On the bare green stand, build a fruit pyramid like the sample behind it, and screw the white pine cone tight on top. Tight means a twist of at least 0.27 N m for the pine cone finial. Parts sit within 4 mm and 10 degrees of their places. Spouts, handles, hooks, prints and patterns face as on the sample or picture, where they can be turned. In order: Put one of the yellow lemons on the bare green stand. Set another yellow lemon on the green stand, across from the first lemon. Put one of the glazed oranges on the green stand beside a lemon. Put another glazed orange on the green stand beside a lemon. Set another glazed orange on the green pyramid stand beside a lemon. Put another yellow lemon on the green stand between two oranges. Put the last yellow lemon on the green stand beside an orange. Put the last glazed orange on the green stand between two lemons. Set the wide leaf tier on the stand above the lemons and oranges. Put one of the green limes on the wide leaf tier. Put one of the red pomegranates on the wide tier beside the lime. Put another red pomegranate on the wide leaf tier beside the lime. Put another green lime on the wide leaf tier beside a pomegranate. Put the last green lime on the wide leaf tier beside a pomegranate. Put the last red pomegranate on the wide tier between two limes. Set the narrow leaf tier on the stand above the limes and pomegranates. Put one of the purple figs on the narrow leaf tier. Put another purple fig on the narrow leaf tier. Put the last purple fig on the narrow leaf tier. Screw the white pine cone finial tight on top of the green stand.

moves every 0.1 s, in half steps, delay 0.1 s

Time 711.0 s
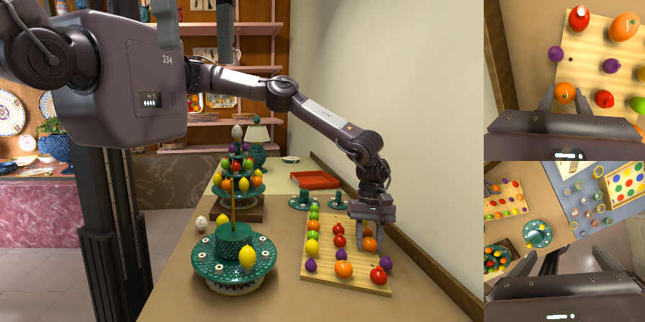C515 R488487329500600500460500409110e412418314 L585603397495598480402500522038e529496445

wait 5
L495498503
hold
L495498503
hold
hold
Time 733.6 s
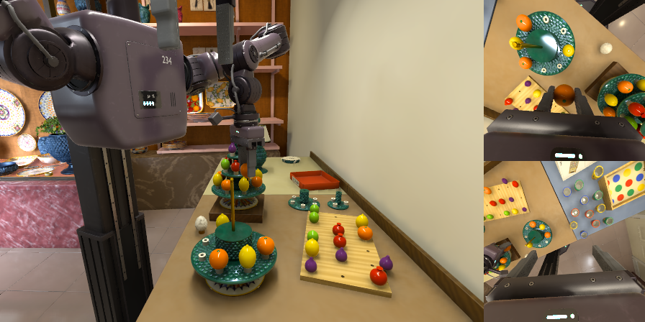C515 R488487329500600500460500409110e412418314 L499549405501600500457500590038e527453467

L414528445501508502500e498514382
L423546447500510500500e488520381
L435566455498510501500
L449580470498508501500
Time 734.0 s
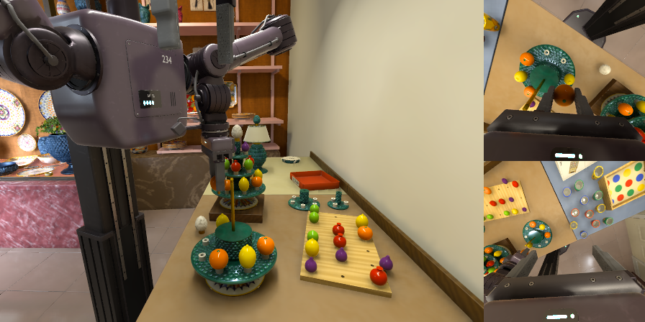C515 R488487329500600500460500409110e412418314 L481555393500600501463499593038e526455441

L468572487497506499500e497562450
L485556498497506499500e501552476
L495530503
L498508504
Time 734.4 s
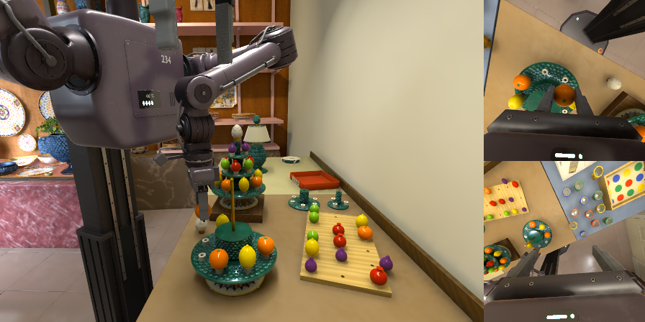C515 R487487328500600500460500409110e412418314 L473569388500600500468500595038e524467428

hold
hold
L499516503
L502534503
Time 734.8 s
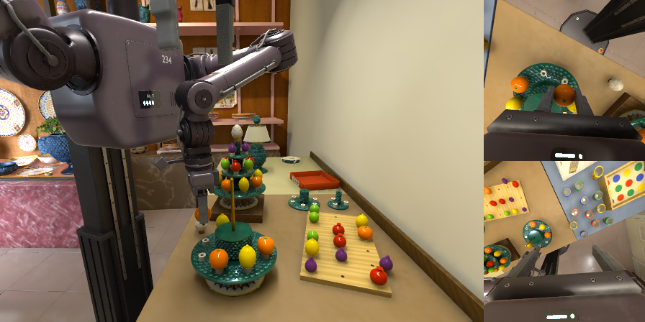C515 R488487329500600500460500409110e412418314 L473572388500600500469500595038e524468428

L500544504
L500544504
L500534504
L499522503
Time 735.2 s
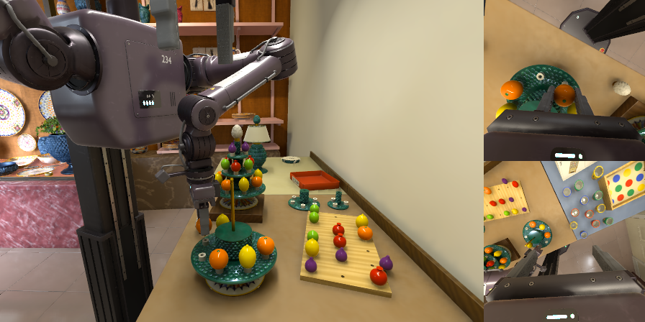C515 R488487328500600500460500409110e412418314 L473581388500600500469500595038e524474426

L497518502
L497516502
L498510501
hold
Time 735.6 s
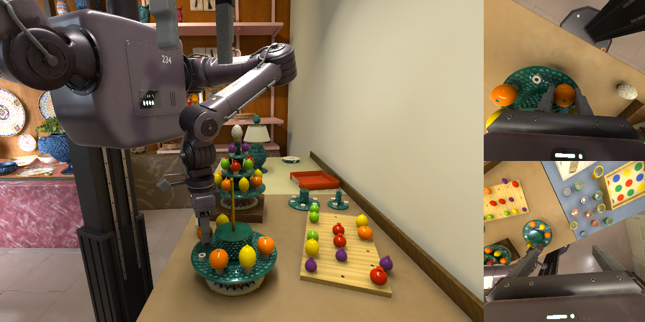C515 R488487329500600500460500409110e412418314 L473586388500600500469500595038e524478425

hold
L498502501500500500510
hold
hold
hold
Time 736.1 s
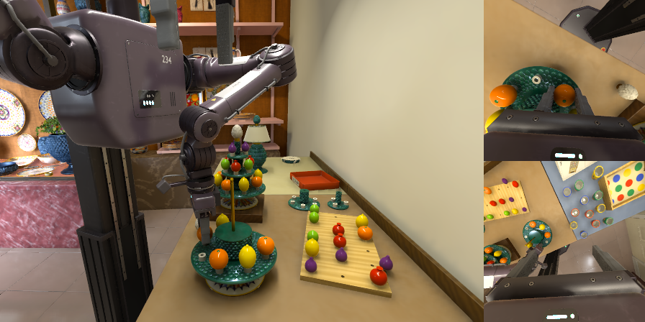C515 R488487329500600500460500409110e412418314 L473586388500600500469500595045e524478425

hold
hold
hold
hold
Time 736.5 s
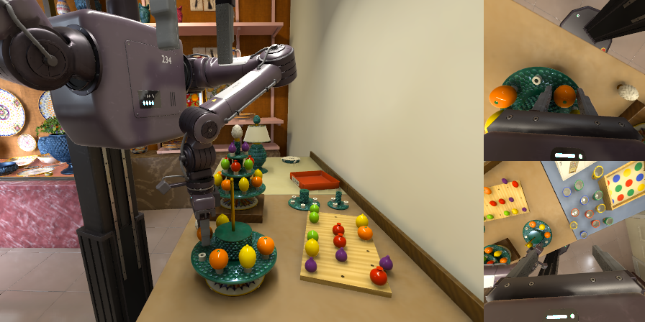C515 R488487328500600500460500409110e412418314 L473586388500600500469500595048e524478425

L500498504
hold
hold
L499500503
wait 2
L499474503
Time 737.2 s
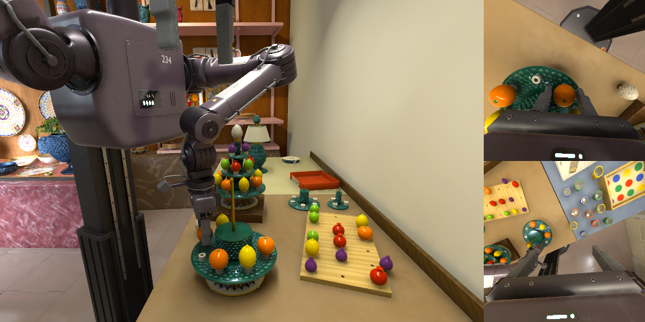C515 R488487328500600500460500409110e412418314 L473586388500600500469500595048e524478425

L499446503500498500500e502458511
L505420509500494500500
L513404518500492500500
L532408532500490500500
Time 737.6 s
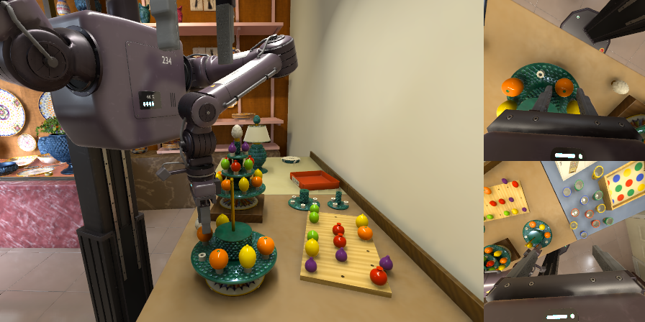C515 R488487328500600500460500409110e412418314 L474576389500600500467500594048e524470428

L551422544500490500500
L572444548500490500500
L586466548500490500507
L596490542500490500500e505490600
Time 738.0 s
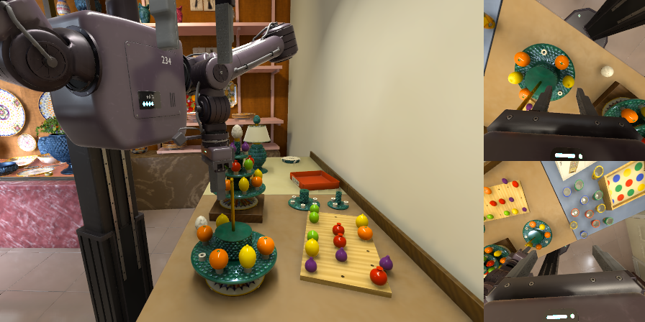C515 R488487329500600500460500409110e412418314 L485559397500600499460501592048e528459448

L599508531500490500500e501500582
L600522518502490499500
L599530508502490499500
L596538495500490500500
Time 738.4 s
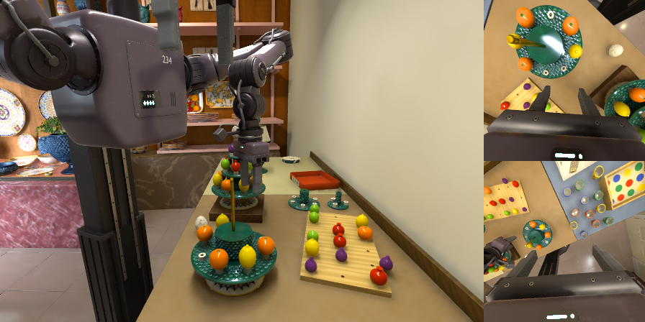C515 R488487329500600500460500409110e412418314 L507560404500600500453500588055e529459467

L593546487500490500500
L588552479499490498500e508526471
L582558473499490498500
L574564468499490498500
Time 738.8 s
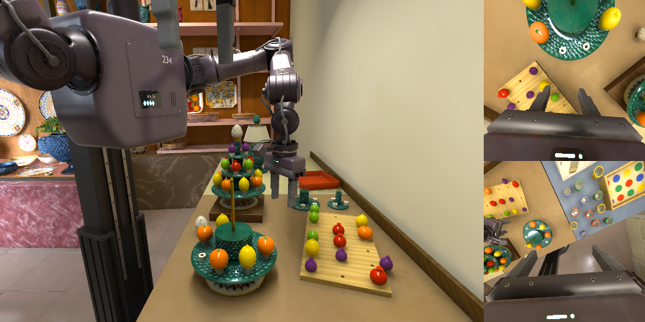C515 R488487329500600500460500409110e412418314 L528570401499600500446500584055e530465466

L563566468499490498500
L545556474499492498500
L529542482499494498500
L511522491
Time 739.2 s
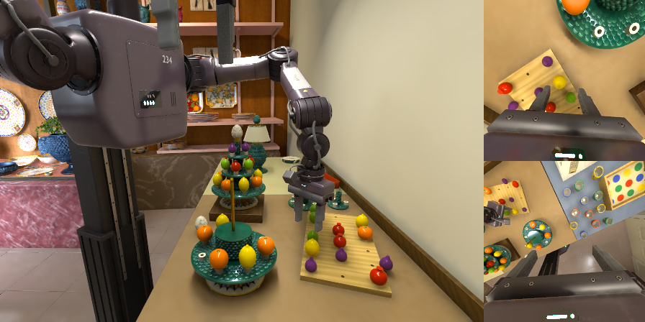C515 R488487329500600500460500409110e412418314 L543584395499600500441500580055e532474457

hold
hold
L498498501
L498502501
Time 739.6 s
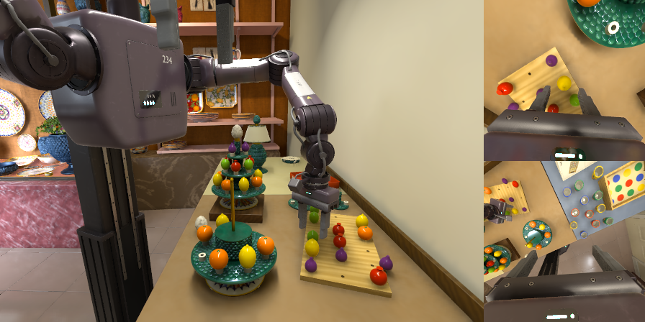C515 R488487329500600500460500409110e412418314 L544587393500600500439500580055e532476455

L498516501
L498530501
L498546501
L497558502e499530472
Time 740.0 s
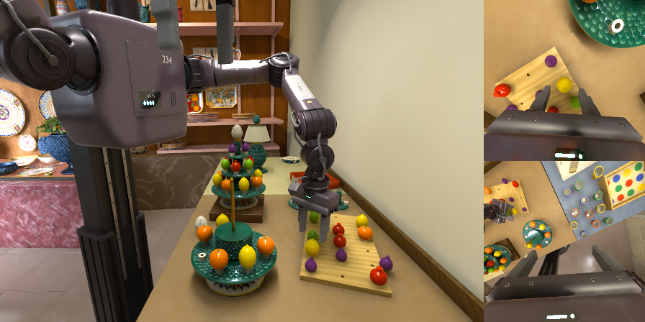C515 R488487329500600500460500409110e412418314 L544590393500600500440500580055e532478454

L497550502e499530475
L498532501
L498516501500500500500
hold
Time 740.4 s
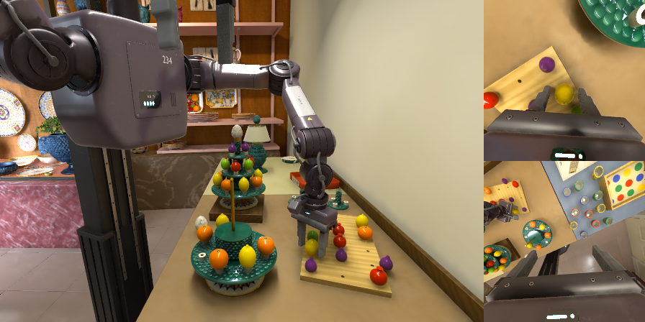C515 R488487329500600500460500409110e412418314 L544601393500600500439500580055e532484451

hold
L497498502500500500460
L498498501500500500460
L498498501500500500460
hold
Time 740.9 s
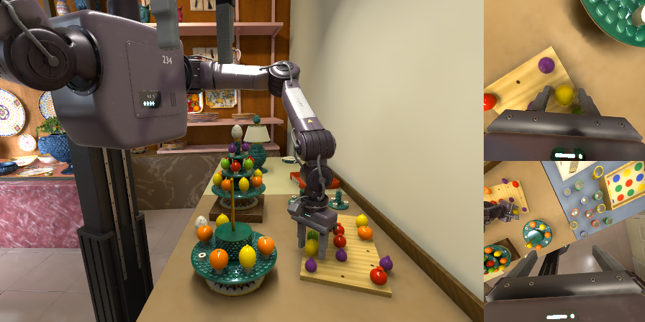C515 R488487329500600500460500409110e412418314 L544602393500600500440500580055e531485450

hold
L499498503500500500460
hold
hold
hold
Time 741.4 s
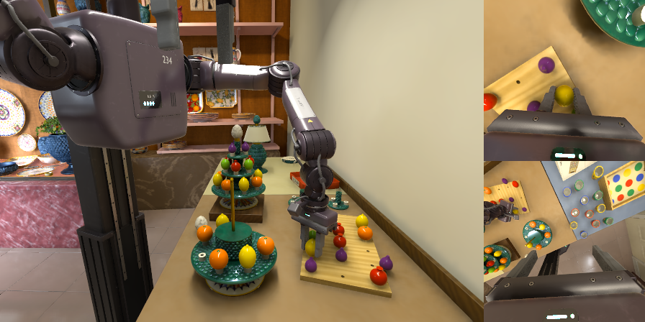C515 R488487329500600500460500409110e412418314 L544602393500600500440500580033e531485450

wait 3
L498476501
L495450496499498498500
L484432477499494498500
L469426461500492500500
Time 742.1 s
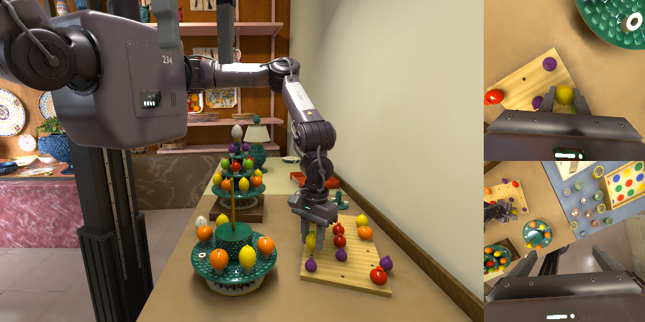C515 R488487329500600500460500409110e412418314 L544595392500600500438500579033e532482452

L458422446501490502500e495464468
L450424442501488502500e492466460
L442426444500488500500e490468461
L438430449500488500500
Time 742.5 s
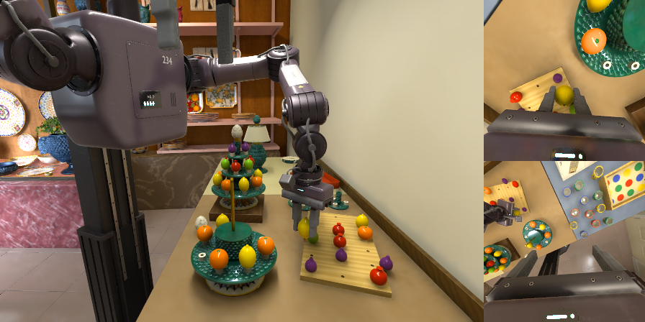C515 R488487329500600500460500409110e412418314 L534578380500600500432500574033e531474447

L429434457500488500500
L422436461500488500500
L417444469500486500500e481464458
L410452476501486502500e480458463
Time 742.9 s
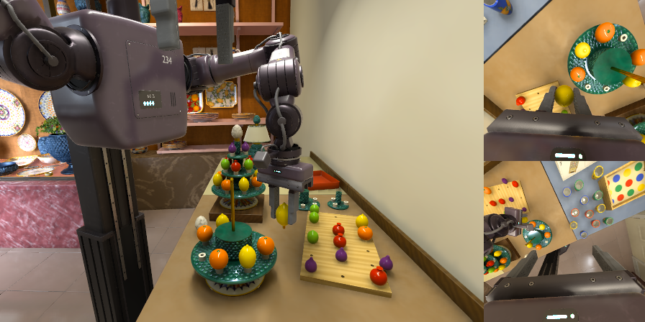C515 R488487329500600500460500409110e412418314 L519564370501600500425501567033e528468440

L400464486501486502500e478464464
L396480498500486500500e479474466
L396500507500484500500e486498466
L399520515498484501500e492522467
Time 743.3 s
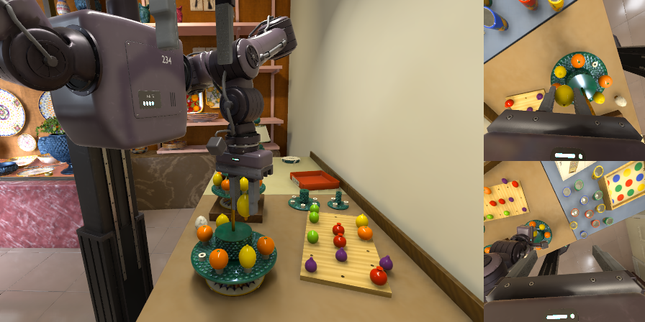C515 R487487328500600500460500409110e412418314 L497557367501600500419501558033e524460431

L408540522498484501500e489534462
L418554522501484502500e491540463
L437552520501486502500
L459540513500490500500
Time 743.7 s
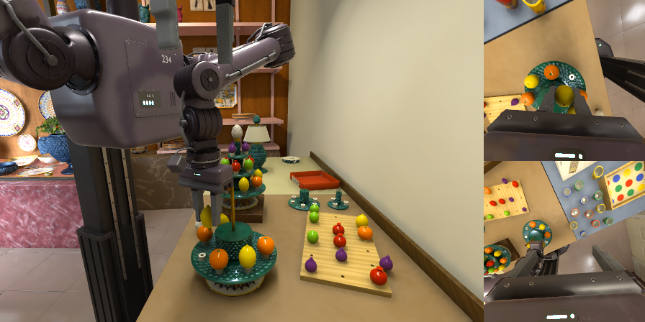C515 R488487329500600500460500409110e412418314 L477567371500600500412500548033e521466423

L479522508
hold
hold
hold
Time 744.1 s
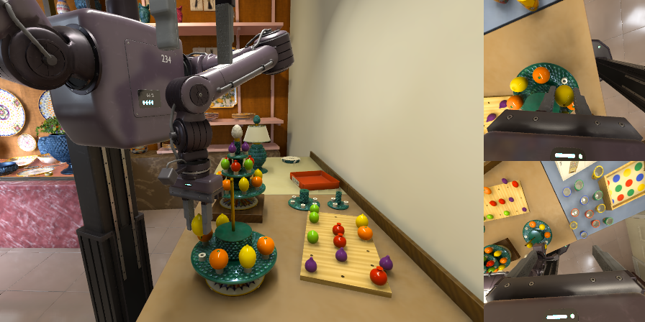C515 R488487328500600500460500409110e412418314 L474571372500600500411500545033e520471420

L499516503
L499536503
L497544502
L498542501
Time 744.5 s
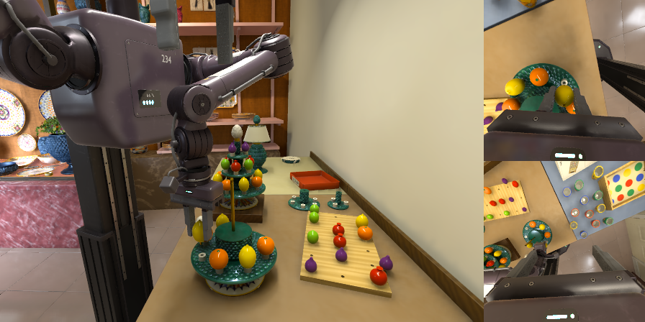C515 R488487328500600500460500409110e412418314 L474576372500600501411500545033e520473419

L499534503
L500522504
L498518504
L499516503
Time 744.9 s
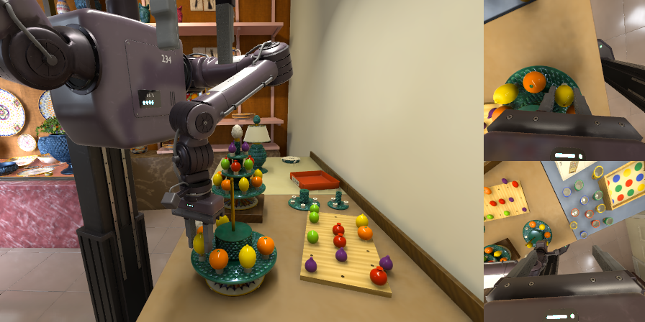C515 R488487328500600500460500409110e412418314 L474583372500600501411500545033e519478417

L499510503
L498502501498500501500
hold
hold
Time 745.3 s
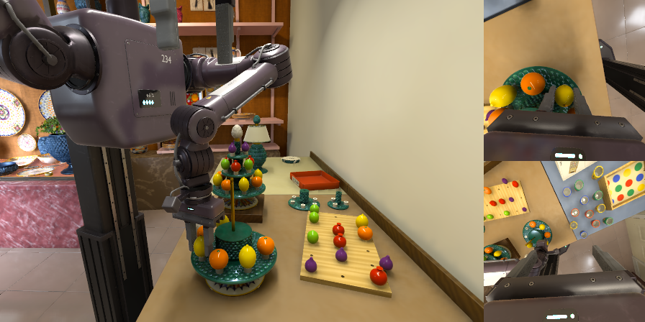C515 R488487329500600500460500409110e412418314 L474585372500600500411500545033e519479417

L498502501500500500511
hold
hold
hold
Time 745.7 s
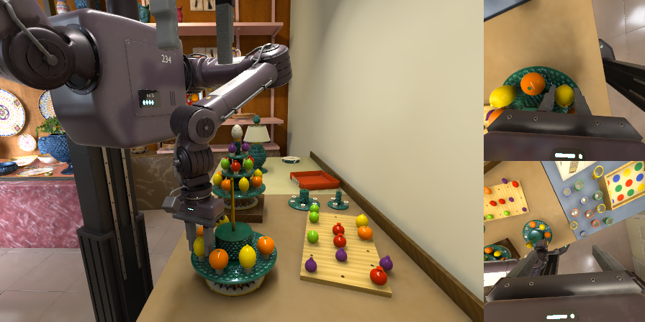C515 R488487328500600500460500409110e412418314 L474585372500600500411500545033e519479417

hold
L498498504
hold
hold
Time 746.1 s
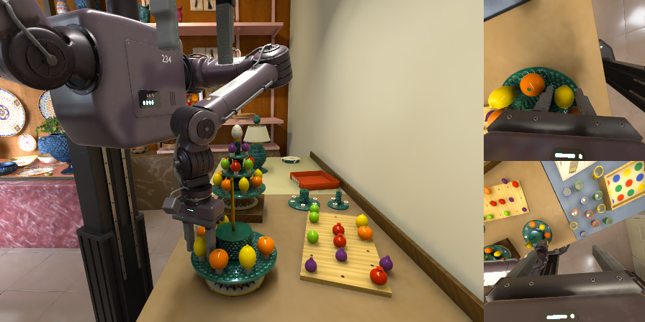C515 R488487328500600500460500409110e412418314 L474585372500600500411500545044e519480417

hold
hold
hold
L499474503e503480505
L501446502498498501500e504462510
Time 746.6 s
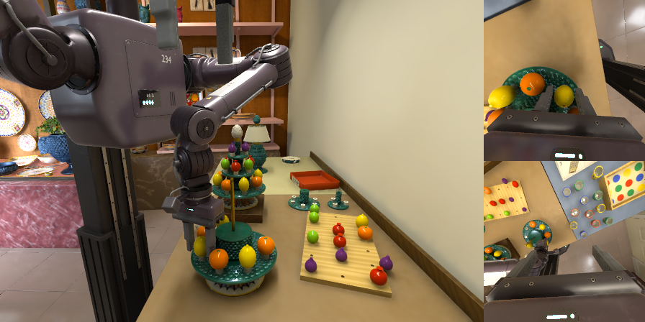C515 R488487328500600500460500409110e412418314 L474585372500600500411500545044e519479417

L508420498494492501500
L521406492490484504500
L547412488489480505500
L571430482489480505500
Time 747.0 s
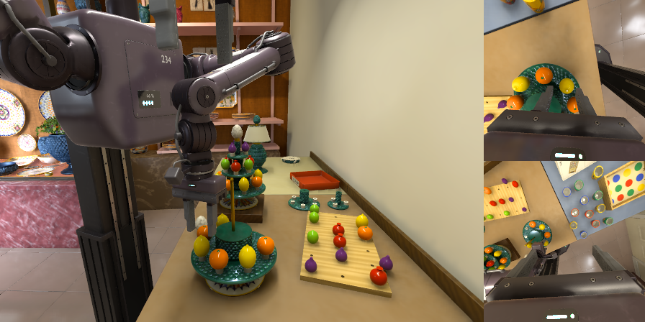C515 R487487328500600500460500409110e412418314 L476569371499600496408500539044e522470424

L589452481489480505500
L600470483486480504510e521488569
L604486490488480503500
L604496497488482503500
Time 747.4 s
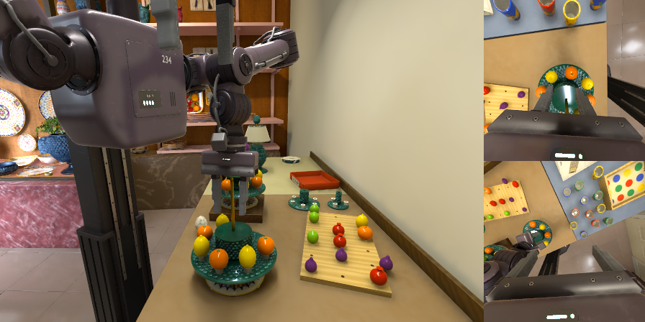C515 R488487328500600500460500409110e412418314 L495558367497599486403500525044e528465439

L605508506487482501500
L605514515487480501500
L602520522487480501500e508518559
L601524527488482500500
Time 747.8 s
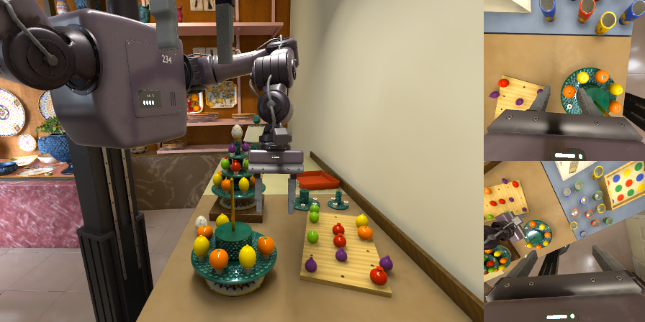C515 R488487328500600500460500409110e412418314 L518559367497597477401500510054e531468453

L596524535487482498500
L593528541487482498500
L590530548487482498500
L586530553487482498500e494520548
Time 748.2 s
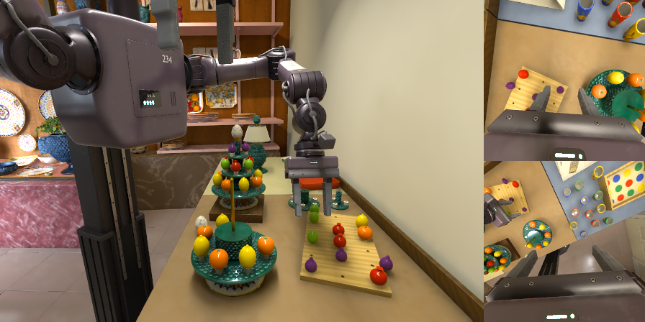C515 R488487329500600500460500409110e412418314 L540565374501595468400500496054e532473467

L582530557489482497500
L580530561489482497500
L576532566489482497500
L573530570489482497500
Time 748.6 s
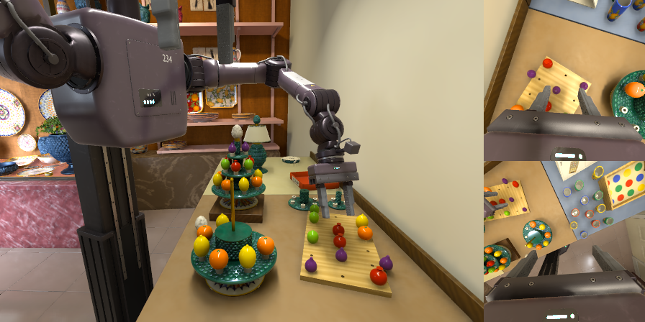C515 R488487329500600500460500409110e412418314 L559572387507591460402500483054e530478479

L571528574489482497500
L568528576489482497500e485520537
L565528580490484495500e488514531
L564524578490484495500
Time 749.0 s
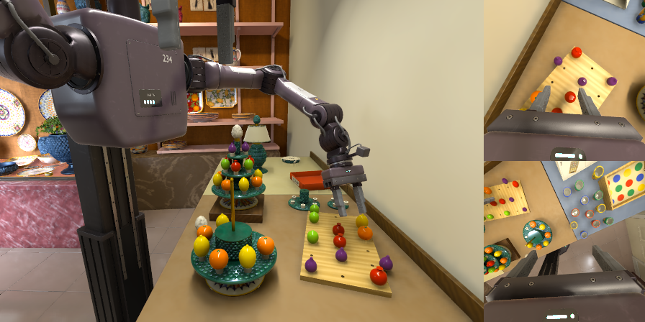C515 R488487329500600500460500409110e412418314 L576579403514588454405499469054e526483489

L563524579491484496500
L560524578491484496500
L550518563492488495500
L536510544495490496500
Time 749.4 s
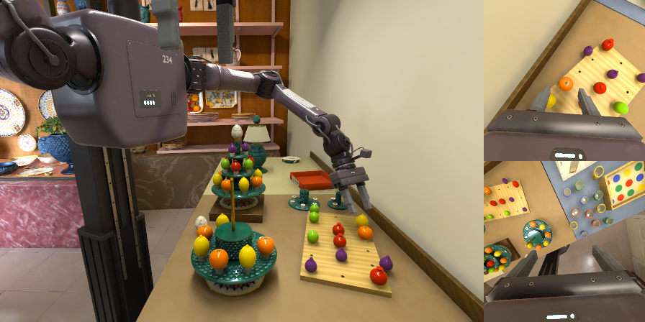C515 R488487329500600500460500409110e412418314 L590585420523583450409500458054e523487495

L517504520
hold
hold
hold
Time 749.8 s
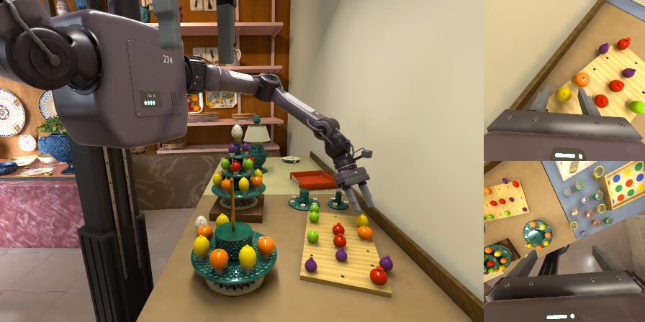C515 R488487329500600500460500409110e412418314 L596587426526582449411500454054e522488496

hold
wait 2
L496498498
hold
L496496498
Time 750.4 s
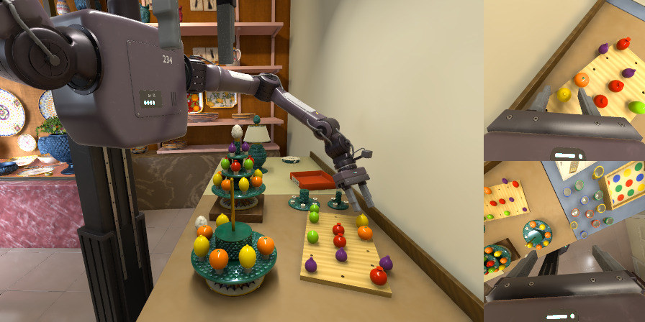C515 R488487329500600500460500409110e412418314 L596587426526582449411500454054e522488496

hold
hold
L496514500
L496532500
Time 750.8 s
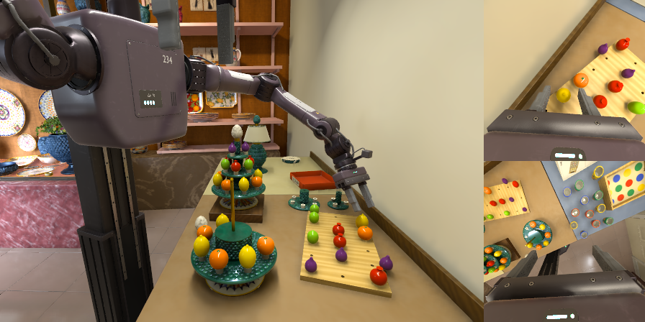C515 R488487329500600500460500409110e412418314 L595587426526582449411500454054e522488496

L496548498
L499554498e510532470
L497548499e508526471
L498532501e505518478
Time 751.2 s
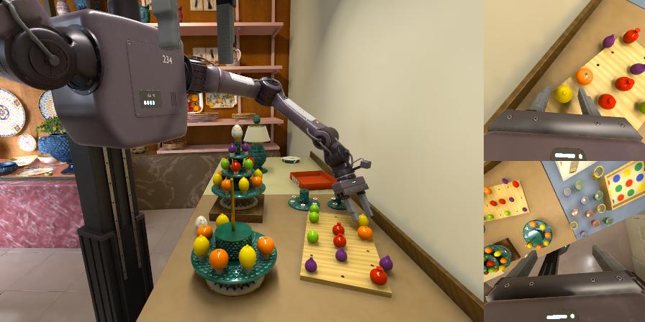C515 R488487329500600500460500409110e412418314 L595597426526582449411500454054e523494492

L496514500
hold
hold
L497498499500500500460
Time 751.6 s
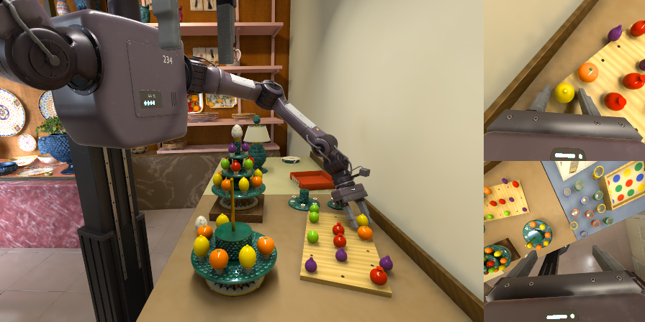C515 R488487329500600500460500409110e412418314 L595602426526582449411500454054e524496490

L499498498500500500460
L499498498500500500460
hold
hold
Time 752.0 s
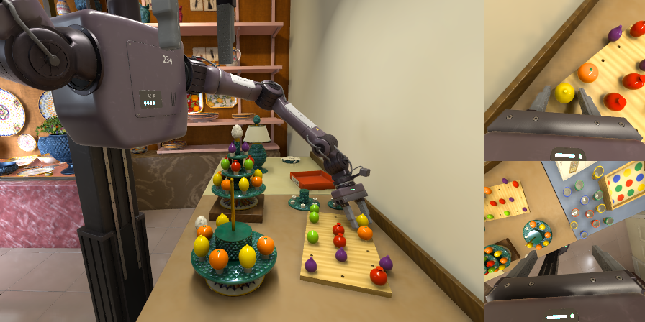C515 R488487329500600500460500409110e412418314 L595602426526582449411500454054e524496490

hold
hold
L496496500500500500460
L497498499500500500490
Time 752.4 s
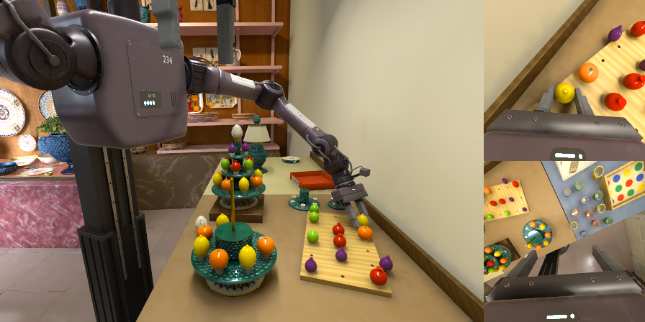C515 R488487329500600500460500409110e412418314 L595602426526582449411500454035e524496490

L497498499500500500490
L497498499500500500490
L497498499500500500490
hold
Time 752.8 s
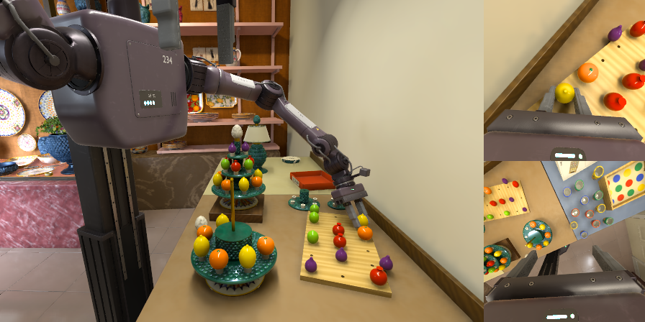C515 R488487329500600500460500409110e412418314 L595602426526582449411500454034e524496490

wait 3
L497476499
L492452498499502498500
L466438490499510498500
L436436480500520500500
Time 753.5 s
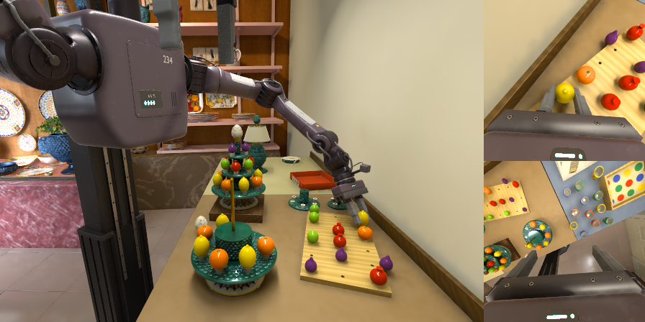C515 R488487329500600500460500409110e412418314 L595597426526582449411500455034e523493493

L419438472500524500500
L414444466500526500500
L409454462500528500500e491474520
L408462460501528502500e493474511
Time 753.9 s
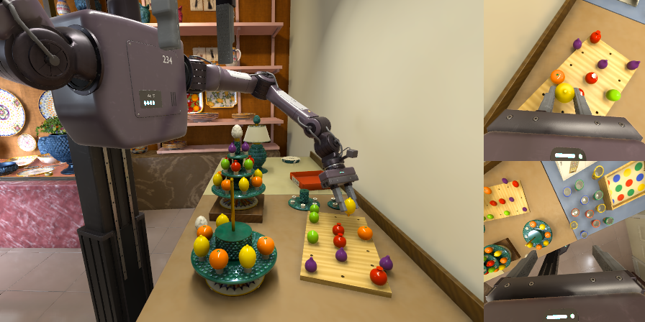C515 R488487329500600500460500409110e412418314 L579584420518582445405500470034e519486502

L405470460501528502500
L403476456500530500500
L402482455500530500500
L403490456500528500500
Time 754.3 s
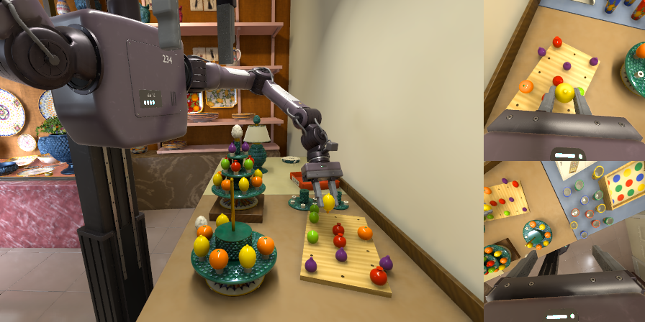C515 R488487329500600500460500409110e412418314 L559577411505582443400500492034e517482505

L402494455498530501500
L403498454498532501500e519496474
L403500454500530500500
L403500454500530500500
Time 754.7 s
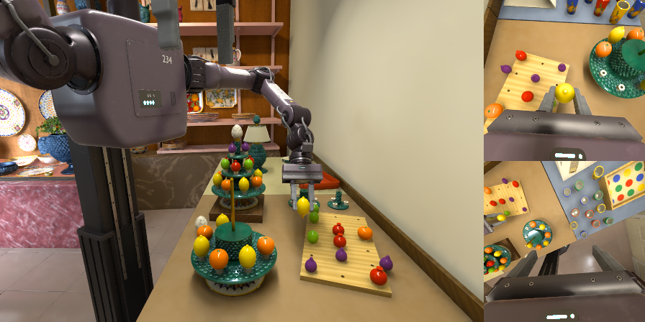C515 R488487329500600500460500409110e412418314 L537576401492582443401500515034e519481502

L403496454500532500500
L410492457500532500500
L428490467500524500500
L447488479500518500500e516492469
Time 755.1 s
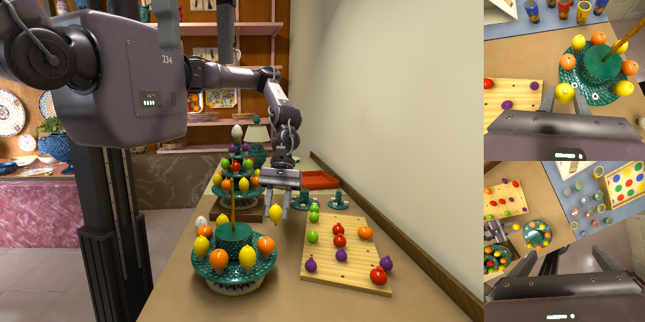C515 R488487329500600500460500409110e412418314 L517575391479582447407500538034e524482494

L473492491
L492496498
hold
hold
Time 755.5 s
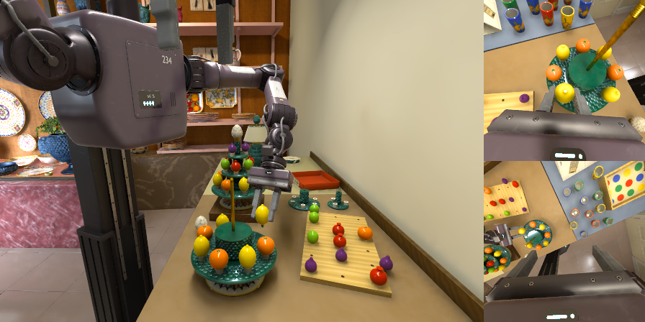C515 R488487329500600500460500409110e412418314 L510574388474582449411500545034e526481490

hold
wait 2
L500500500
hold
L498498501
